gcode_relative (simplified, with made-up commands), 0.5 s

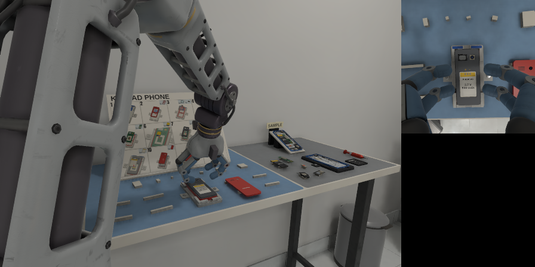R 858 80 51, 26 27 -93, 72 -69 0, 45, tips 18 -31 131, 18 31 131, -18 31 131, -18 -30 131. Base. Camera 279 -164 323, 90 37 -23, 38 -92 0

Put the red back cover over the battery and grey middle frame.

G91 G1 X56.9 Y-67.6 Z16.9 A-0.1 B-5.8 C-0.5 S50.0
